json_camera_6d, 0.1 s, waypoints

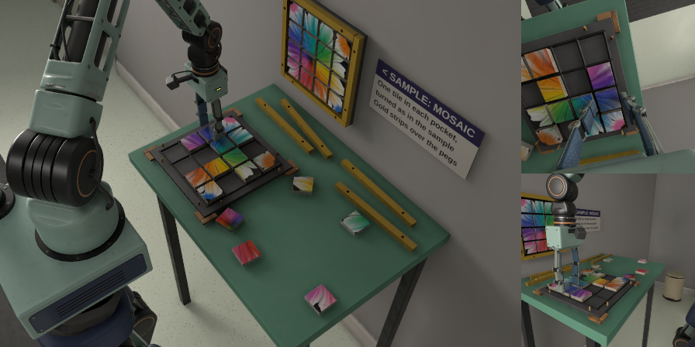R -128 -123 1419, -1 65 76, -60 -61 52, 54. Base. Camera 1035, 0 -66 -75
{"arm": {"position": [-0.128, -0.123, 1.419], "rotation": [-0.798, 0.453, -0.398, -0.603, -0.605, 0.520], "gripper": 0.054}, "base": [0.000, 0.000, 0.000]}

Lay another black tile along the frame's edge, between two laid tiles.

{"arm": {"position": [-0.117, -0.127, 1.401], "rotation": [-0.804, 0.451, -0.388, -0.595, -0.606, 0.528], "gripper": 0.054}, "base": [0.000, 0.000, 0.000]}
